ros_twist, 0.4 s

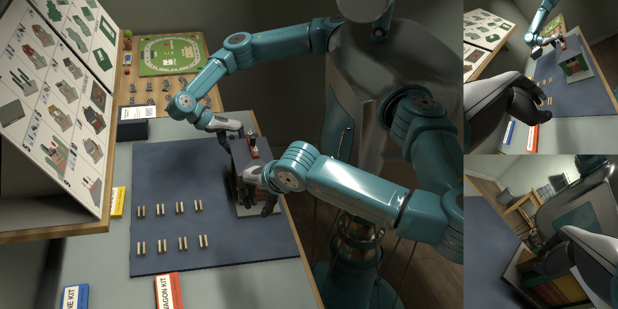R 378 -119 78, -28 25 -93, -96 0 29, 3, tips 15 34 124, 16 59 126, 6 45 63. L 397 264 212, 3 -5 -100, -50 86 -6, 25, tips 15 -27 124, 21 -67 126, 4 -67 125. Base. Camera 562 1007 915, -12 -80 -60, -99 15 -1

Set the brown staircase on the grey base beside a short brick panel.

right_twist: {linear: {x: 0.000, y: 0.000, z: -0.008}, angular: {x: 0.00, y: 0.00, z: 0.00}}
right_gripper: {position: 0.000}
right_thumb: {thumb_x: -0.004, thumb_y: -0.030, thumb_z: 0.011}
right_index: {index_x: -0.006, index_y: 0.034, index_z: 0.014}
right_middle: {middle_x: 0.000, middle_y: 0.000, middle_z: 0.000}
left_twist: {linear: {x: 0.000, y: 0.000, z: 0.000}, angular: {x: 0.00, y: 0.00, z: 0.00}}
left_gripper: {position: 0.025}
left_thumb: {thumb_x: 0.000, thumb_y: 0.000, thumb_z: 0.000}
left_index: {index_x: 0.000, index_y: 0.000, index_z: 0.000}
left_middle: {middle_x: 0.000, middle_y: 0.000, middle_z: 0.000}
cmd_vel: {linear: {x: 0.000, y: 0.000}, angular: {z: 0.000}}
